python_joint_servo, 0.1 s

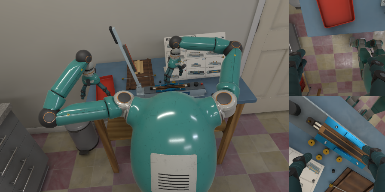R joints 135 51 -72 109 114 -94 -47, 408 -20 122, -1 1 -100, -73 69 2, 107, tips 0 -62 146, 12 61 147, -12 62 147. L joints 127 147 -55 137 -45 115 -60, 183 404 173, 0 0 -100, 0 -100 0, 126, tips 0 75 145, 12 -74 147, -12 -74 147. Torso joints 355. Base. Camera -554 28 826, 74 11 -66, 8 -99 -8
right.servo_j([2.351, 0.884, -1.262, 1.894, 1.987, -1.643, -0.819])
right.gripper.move(0.107)
right.move_thumb(0.000, -0.062, 0.146)
right.move_index(0.012, 0.061, 0.147)
right.move_middle(-0.012, 0.062, 0.147)
left.servo_j([2.223, 2.557, -0.964, 2.388, -0.788, 2.014, -1.047])
left.gripper.move(0.126)
left.move_thumb(0.000, 0.075, 0.145)
left.move_index(0.012, -0.074, 0.147)
left.move_middle(-0.012, -0.074, 0.147)
torso.move(0.355)
base.move(0.000, 0.000, 0.000)

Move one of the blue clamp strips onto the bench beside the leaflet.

right.servo_j([2.341, 0.874, -1.253, 1.886, 1.985, -1.651, -0.879])
right.gripper.move(0.092)
right.move_thumb(0.000, -0.057, 0.146)
right.move_index(0.012, 0.050, 0.147)
right.move_middle(-0.012, 0.051, 0.147)
